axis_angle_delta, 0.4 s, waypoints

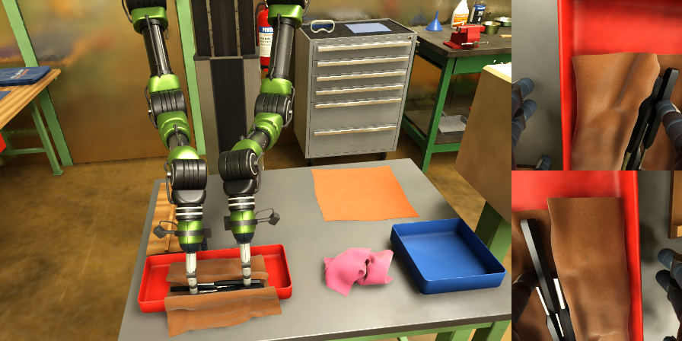R 714 -23 874, -2 0 -100, -100 -4 2, 118, tips 0 -68 145, 12 67 147, -12 67 146. L 696 94 882, -1 0 -100, 99 11 -1, 120, tips 0 69 145, 12 -68 147, -12 -68 146. Base. Camera 1353 162 1560, -84 -4 -54, -3 100 -4

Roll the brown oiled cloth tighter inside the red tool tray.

right position: 0.0 0.0 0.0; gripper: 11.8; thumb: 0.0 0.0 0.0; index: 0.0 0.0 0.0; middle: 0.0 0.0 0.0
left position: 0.1 0.0 0.4; rotation: 0.69 -0.72 0.00 0.7; gripper: 12.0; thumb: 0.0 0.0 0.0; index: 0.0 0.1 0.0; middle: 0.0 0.0 0.0
base: 0.0 0.0 0.0
